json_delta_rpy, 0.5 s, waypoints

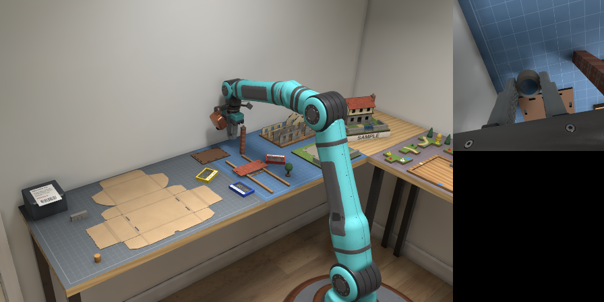R 851 -58 61, 0 0 -100, -100 1 0, 29. Base. Camera -553 1078 942, 69 -55 -47, -61 -79 3

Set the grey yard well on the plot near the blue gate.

{"arm": {"position": {"x": -77.0, "y": -80.1, "z": 55.9}, "rotation": {"roll": 0.1, "pitch": 0.0, "yaw": -5.4}, "grip": 0.17}}
